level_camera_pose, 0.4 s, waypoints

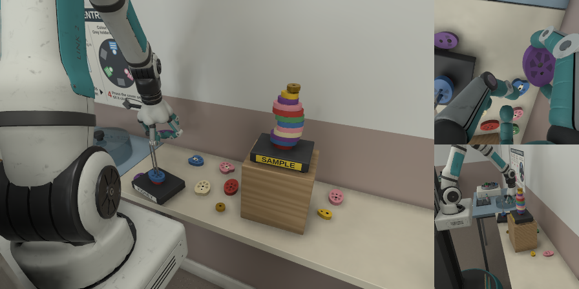R -196 426 748, 1 99 15, 97 -5 25, 54, tips 0 15 127, 59 -21 147, 36 52 147, -16 22 108, -26 -9 109. Camera 523, -2 51 86, 100 3 0
R451606437501599515597495525054t500500500i500500500m500500500r500500500l500500500

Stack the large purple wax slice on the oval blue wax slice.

R453598432491599513562495578051i496507500m501493500
